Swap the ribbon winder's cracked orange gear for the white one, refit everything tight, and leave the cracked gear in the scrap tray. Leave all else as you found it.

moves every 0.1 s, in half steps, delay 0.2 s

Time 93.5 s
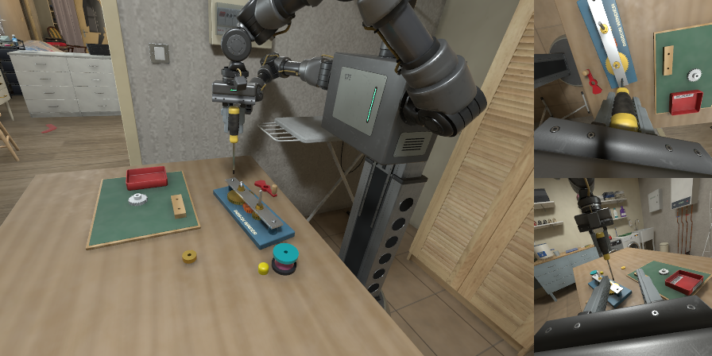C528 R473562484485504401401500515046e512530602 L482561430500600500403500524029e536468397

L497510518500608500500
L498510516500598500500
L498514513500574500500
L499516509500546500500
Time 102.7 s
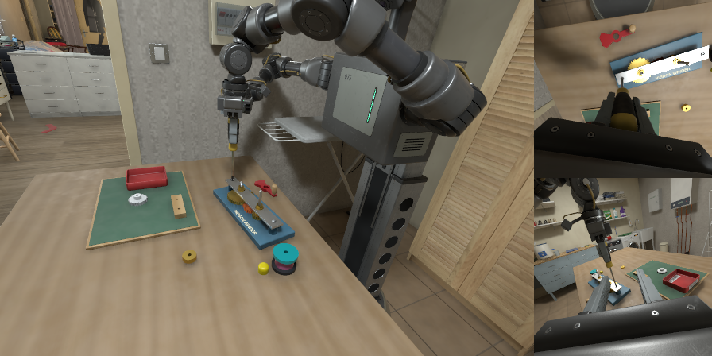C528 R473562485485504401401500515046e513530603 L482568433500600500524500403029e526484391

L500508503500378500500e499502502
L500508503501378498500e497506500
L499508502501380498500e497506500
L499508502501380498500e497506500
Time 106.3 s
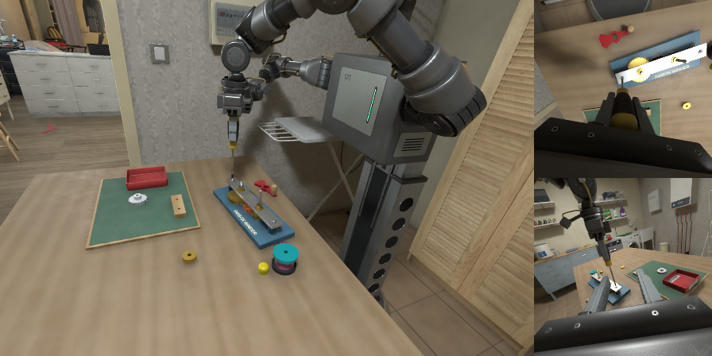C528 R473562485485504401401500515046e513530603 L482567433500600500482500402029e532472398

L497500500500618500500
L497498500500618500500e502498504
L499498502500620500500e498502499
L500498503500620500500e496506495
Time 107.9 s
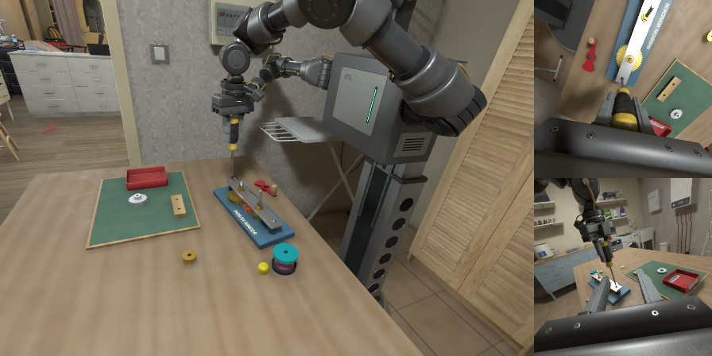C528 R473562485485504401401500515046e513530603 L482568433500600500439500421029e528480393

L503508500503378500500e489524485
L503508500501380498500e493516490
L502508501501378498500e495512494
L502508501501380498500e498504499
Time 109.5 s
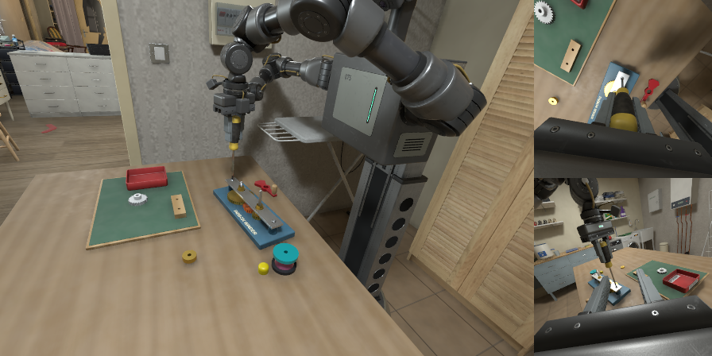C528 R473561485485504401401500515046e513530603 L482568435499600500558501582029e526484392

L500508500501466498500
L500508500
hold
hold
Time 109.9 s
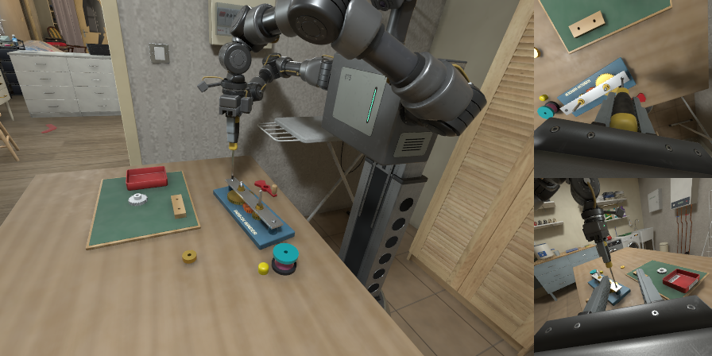C528 R473561485485504401401500515046e513530603 L482568435500600500517500598029e525485392

L500498500
L500490500500506500500e508486503
L502488501500542500500e511478505
L504490501502584501500e514470508
L506496499500612500500e514472508
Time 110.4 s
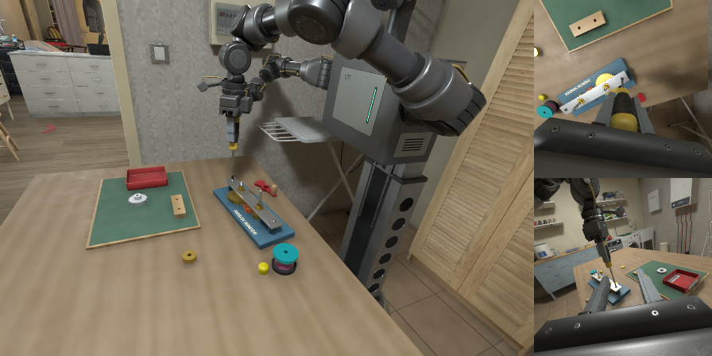C528 R473562485485505401401500515046e513531603 L481567435500600500521500598029e526483392

L504498498500618500500
L501500498500618500500
L501500498500618500500e515474513
L502500497500618500500
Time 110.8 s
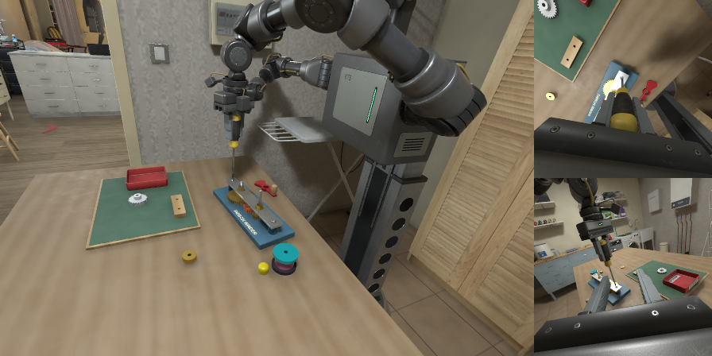C528 R473561485485504401401500515046e513530603 L482566435500600500580500560029e528479394

L502498497500616500500
L502498497500618500500e517474517
L501500496500618500500
L500500497500620500500e512482511
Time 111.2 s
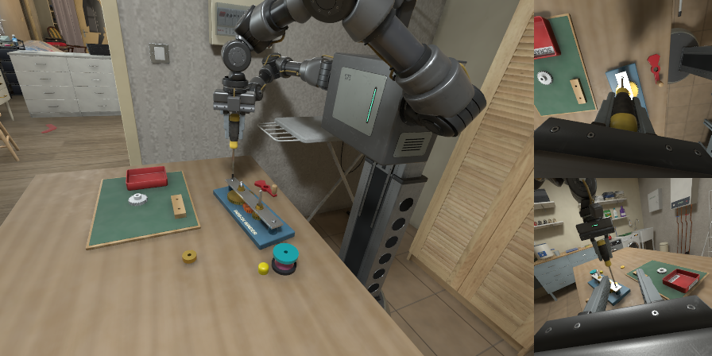C528 R473561485485504401401500515046e513530603 L483567434500600500599500485029e531474397

L500498497502618501500e503494502
L500500497502618501500e499502494
L498500496500616500500e498504496
L498500499500618500500e499502502
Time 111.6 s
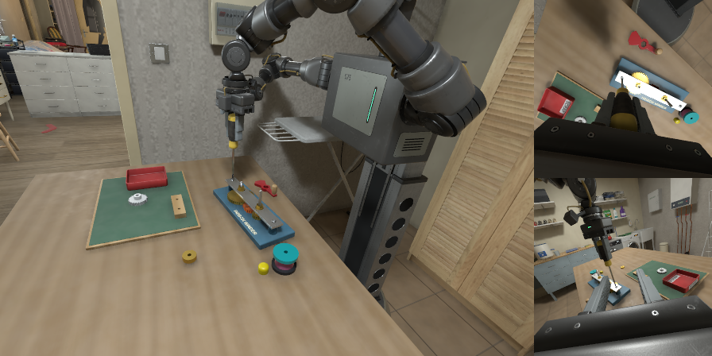C528 R473562485485504401401500515046e513530603 L482567434500600500557500418029e533472398

L497498500500620500500e499500502
L497500500500618500500e498502499
L497500500500618500500e498502499
L498500499500620500500e500502500
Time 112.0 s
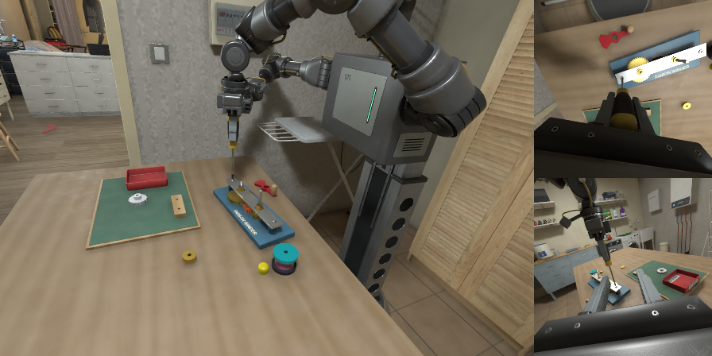C528 R473562485485504401401500515046e513530603 L482567433500600500482500402029e532472398

L497498500502618501500e502500501
L499498502502618501500e502498501
L499498502500620500500e499500502
L499500502500620500500e497504500
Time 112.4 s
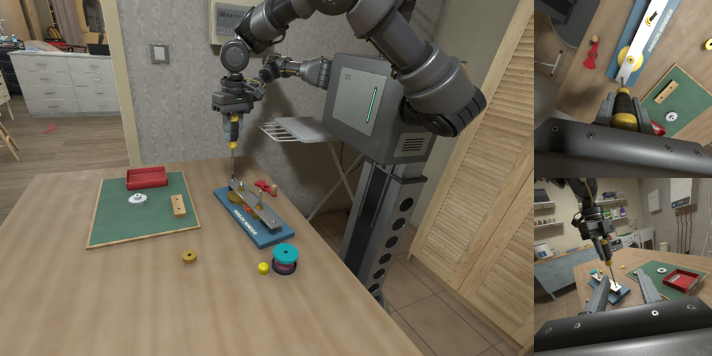C528 R473562485485504401401500515046e513531603 L481567433500600500417500444029e532472399

L499502502500610500500
L499510502500574500500e498504503
L502516501500524500500e489514492
L503516500500462500500e481528479
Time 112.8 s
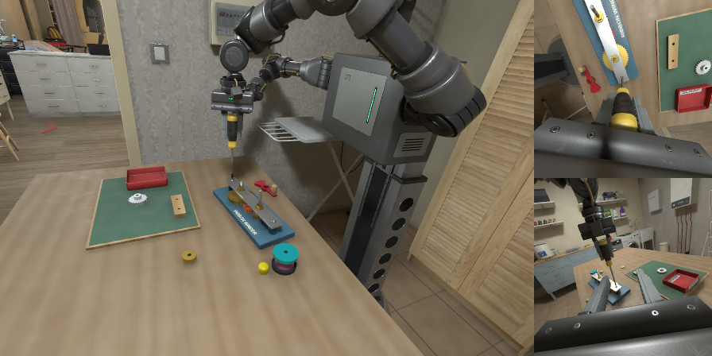C528 R473562485485505401401500515046e513531603 L481567434500600500401500517029e532472400

L501508498500414500500
L501508496501388498500
L501508496503380500500
L502508497502380501500
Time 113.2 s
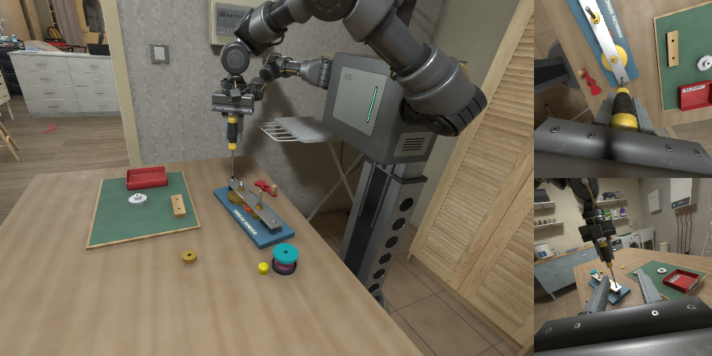C528 R473562485485504401401500515046e513530603 L481568434500600499401500488029e529477396

L502508497500380500500
L501508498501380498500e488524486
L501508498501378498500e489522487
L503508500500378500500e491522489
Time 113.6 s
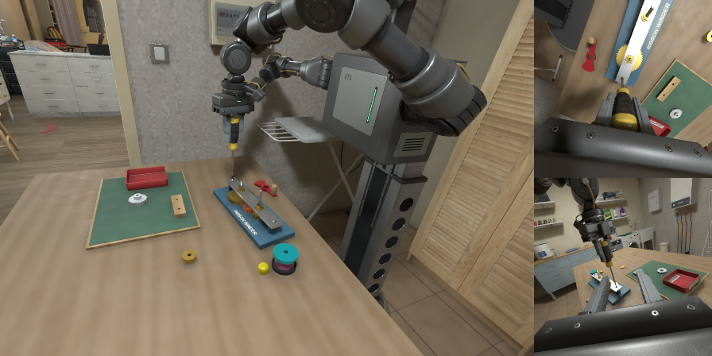C528 R473561485485504401401500515046e513530603 L482568433499600500439500421029e527482392

L504508501500378500500e493514493
L503508500501380498500e495512494
L502508501501380498500e497506498
L502508501501380498500e497506500
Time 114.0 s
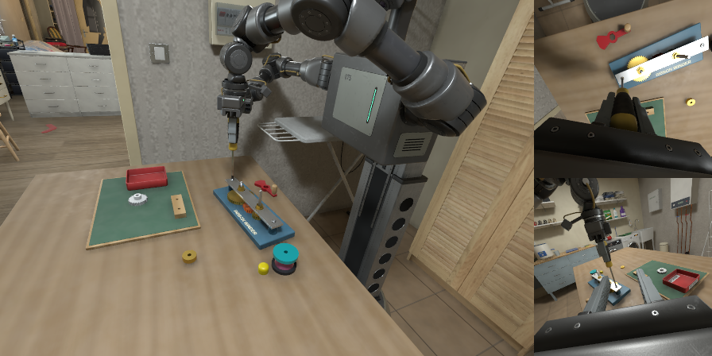C528 R473561485485504401401500515046e513530603 L482568433499600500515500401029e526484391

L502508504501378498500e499502502
L502508504501380498500e497506500
L500508503501380498500e496506502
L500508503501380498500e496504502
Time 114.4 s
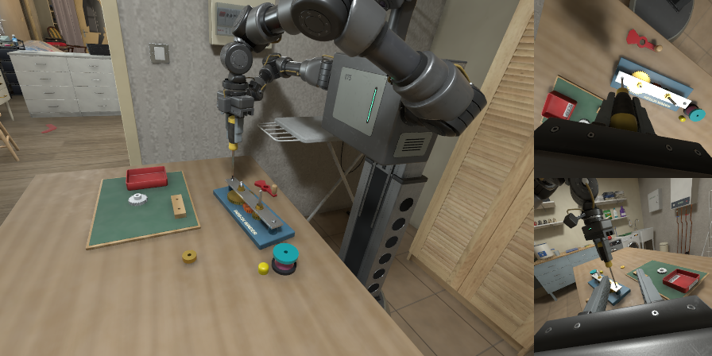C528 R473561485485504401401500515046e513531603 L483568434499600500581501441029e526484391

L500508503501380498500e496506502
L499508504501380498500e496506502
L498508503501380498500e496508502
L498508503501378498500e498504503
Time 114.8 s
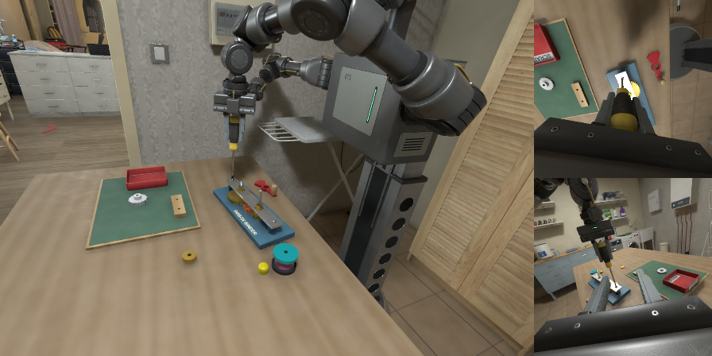C528 R473562485485504401401500515046e513530603 L483568434499600500599501516029e526484391

L499508502501380498500e497506500
L497508500501380498500e498504499
L497508500503386500500e493512495
L497508500501424498500
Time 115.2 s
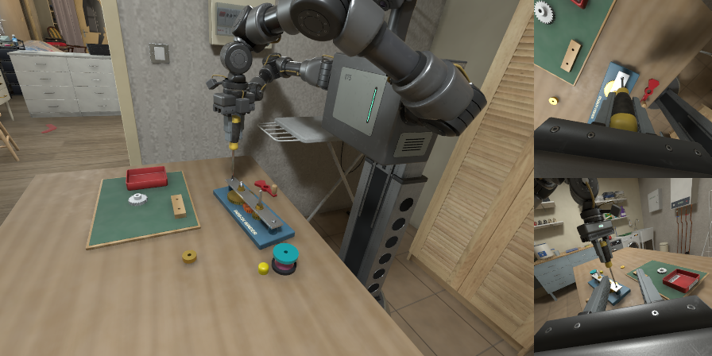C528 R473561485485504401401500515046e513530603 L482568435499600499557501582029e526484392

hold
L500508500503492500500
hold
hold
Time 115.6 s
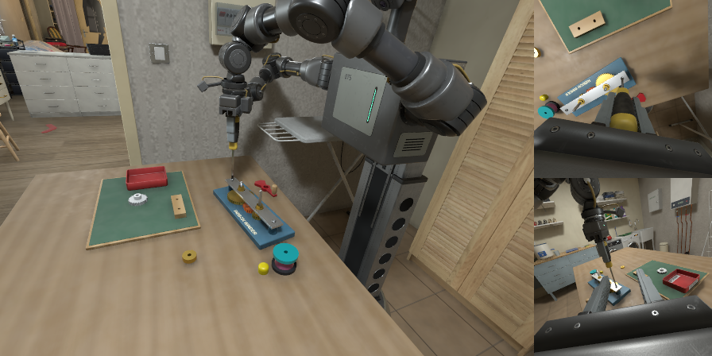C528 R473561485485504401401500515046e513530603 L482568435500600499518501598029e525485392

hold
L500498500
L500490500500506500500
L502488501500542500500
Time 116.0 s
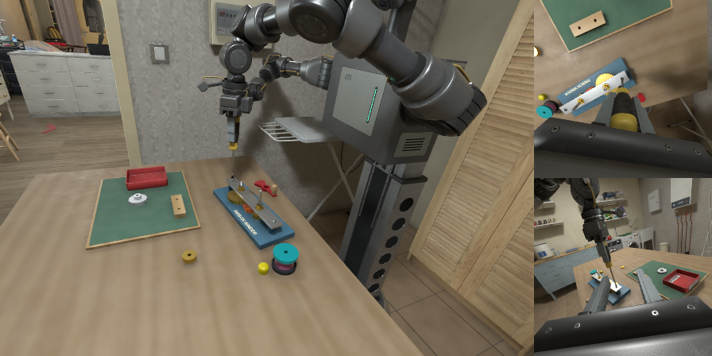C528 R473561485485504401401500515046e513530603 L482568434500600500517500598029e525485392

L504492501500584500500
L506496499500610500500e515472510
L503498500500618500500
L501500498500618500500
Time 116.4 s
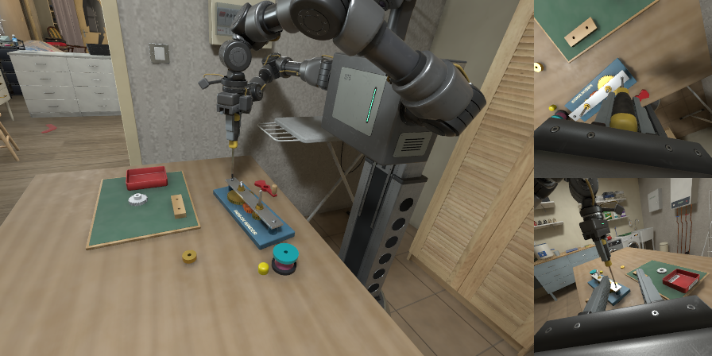C528 R473561485485504401401500515046e513530603 L482567435500600500551500586029e527481393

L501500498500618500500
L502500497500618500500e518470513
L502498497500618500500
L502498497500618500500
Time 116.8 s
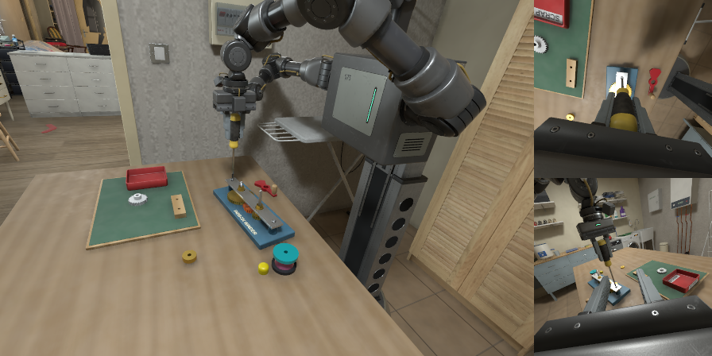C528 R473562485485504401401500515046e513530603 L482567434500600500597500524029e530476395

L501498496502620501500
L499500494502618501500
L498500496502618501500e508490506
L500500497500616500500e500498503
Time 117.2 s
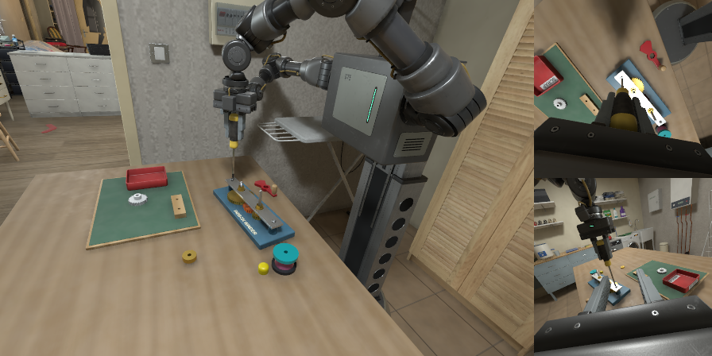C528 R473562485485504401401500515046e513530603 L483566434500600500584500446029e533472398

L498498499500618500500e497504498
L498500499499618502500
L498500499500618500500e502500501
L498498499500616500500e498504499
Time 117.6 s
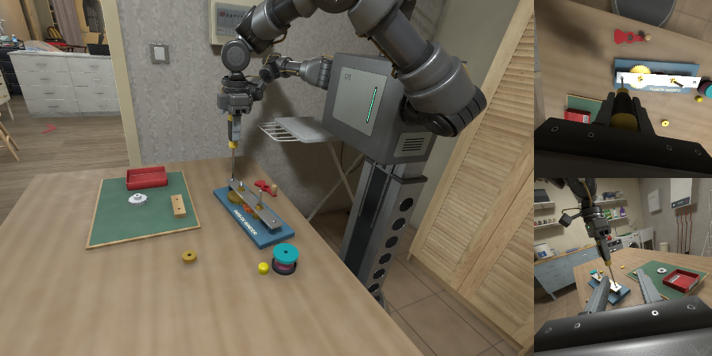C528 R473561485485504401401500515046e513530603 L482566433500600500521500402029e533472398

L498498499500618500500e495506494
L497500500502618501500
L497500500500618500500e499500502
L499500502500620500500e499504502
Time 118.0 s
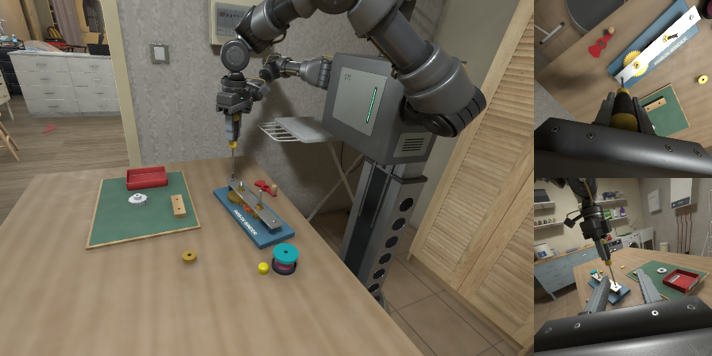C528 R473561485485504401401500515046e513530603 L482566433500600500445500416029e532472398

L499500502500618500500e497504500
L498498503500620500500e499502502
L499500502500612500500e497504498
L500510503500574500500
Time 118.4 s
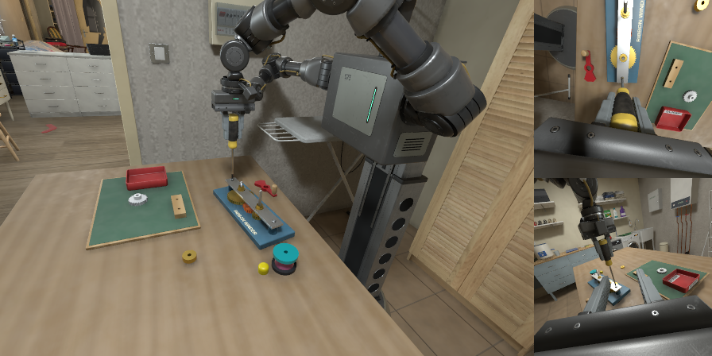C528 R473562485485504401401500515046e513530603 L481567433500600500402500481029e532472399

L500518500500524500500
L501514498500462500500
L502508497500416500500
L501508496500388500500
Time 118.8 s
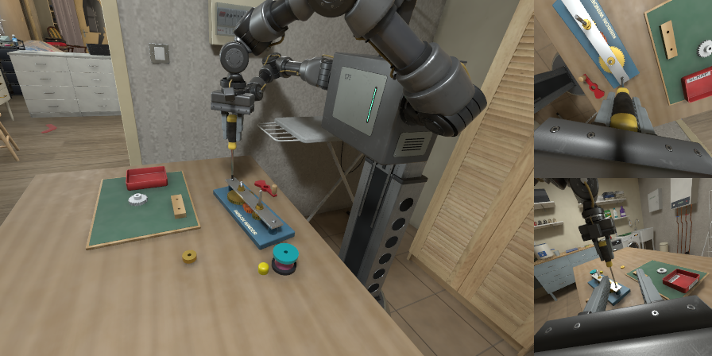C528 R473561485485504401401500515046e513530603 L481568434500600500402500520029e531474398

L501508496501380498500
L501508496501378498500
L502508497500378500500
L504508498500380500500
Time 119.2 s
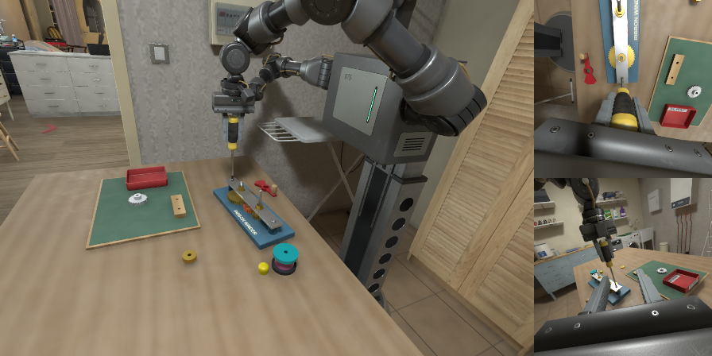C528 R473562485485504401401500515046e513530603 L481568433500600500413500451029e528479394

L504508498500378500500e490522486
L503508500501380498500
L503508500501378498500
L503508500501378498500e492512497
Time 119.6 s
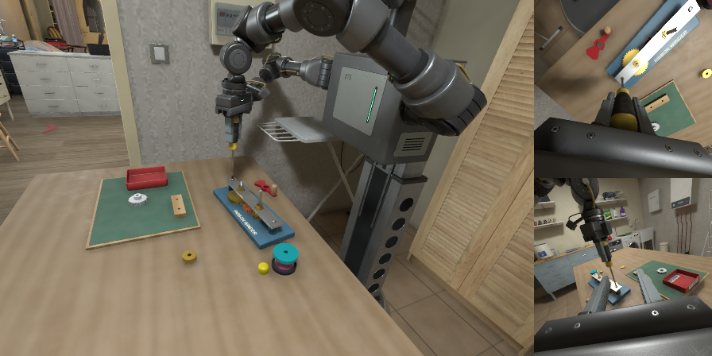C528 R473562485485504401401500515046e513531603 L482568433499600500474500403029e527482391

L502508501501380498500e498502499
L503508502501380498500e499502502
L503508502498378499500e496506502
L500508503501380498500e496508499
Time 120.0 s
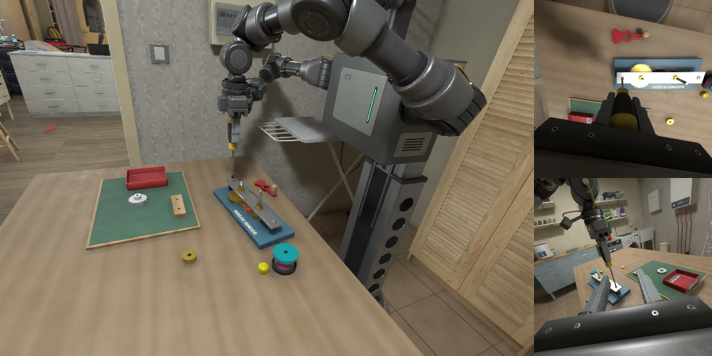C528 R473561485485504401401500515046e513530603 L482568433500600500551501414029e526484391

L500508503501378498500e498502503
L500508503501378498500e498504503
L500508503501378498500e498502503
L499508502501380498500e496508502
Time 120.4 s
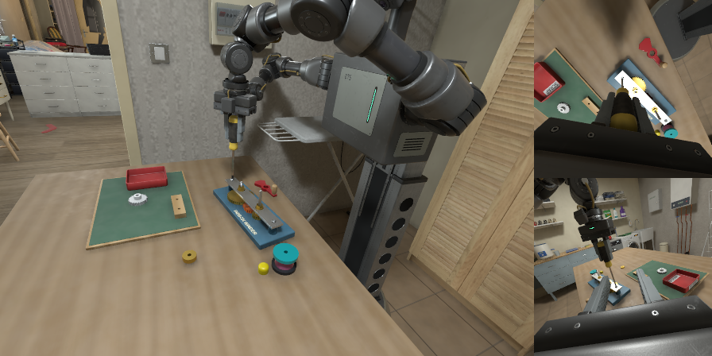C528 R473562485485504401401500515046e513530603 L483568434499600500597501477029e526483391

L499508502501382498500e496506502
L499508502501380498500e498504503
L499508502501378498500e496506502
L497508500501378498500e496508502
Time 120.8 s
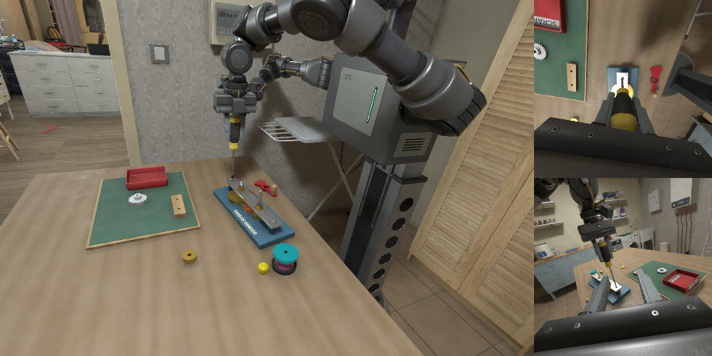C528 R473561485485504401401500515046e513530603 L482568434499600500585501553029e526483392

L497508500501386498500e496508499
L497508500501424498500e496508499
L500508500500464500500e497506498
hold
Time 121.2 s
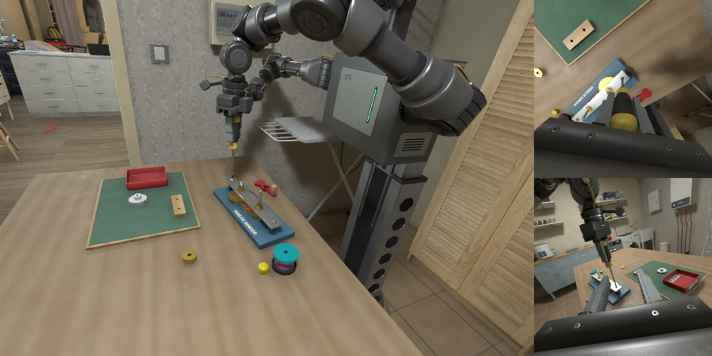C528 R473561485485504401401500515046e513530603 L482568434500600500525500597029e526484392

hold
hold
L500498500
L500490500501506498500
L500488500501544498500
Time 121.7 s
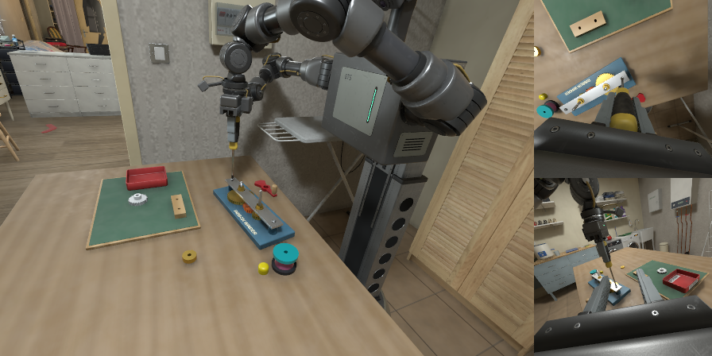C528 R473561485485504401401500515046e513530603 L482568435499600499517501599029e526484392

L503492500500584500500
L506496499502610501500e516470509
L504498498500616500500
L502498497500618500500
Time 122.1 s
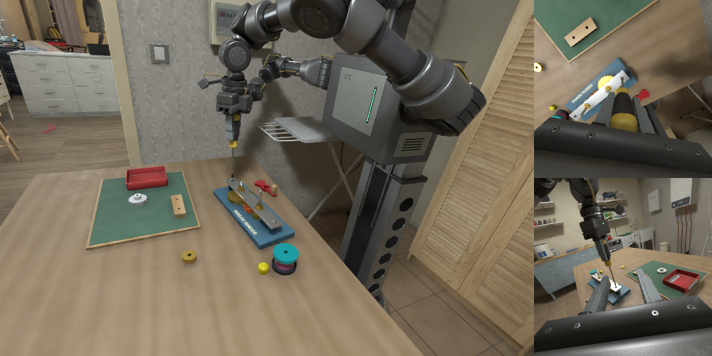C528 R473562485485504401401500515046e513530603 L482566435500600500551500586029e527480393

L501500498500618500500
L501500498500618500500
L501500498502620501500e517472514
L502498497502620501500
